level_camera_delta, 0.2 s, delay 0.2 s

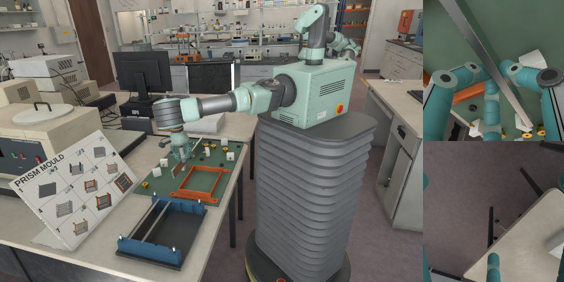R 490 319 1373, 0 100 0, -98 0 22, 142, tips 0 -82 147, 71 41 147, -71 41 147. L -167 589 1008, 7 100 -1, -95 7 29, 4, tips 0 15 146, 7 -5 144, -4 -5 145. Base. Camera 692, -3 44 90, 100 6 0

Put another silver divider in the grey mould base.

R500500500 L494493364498501496504t500481489i482511487m520514483 B500500500
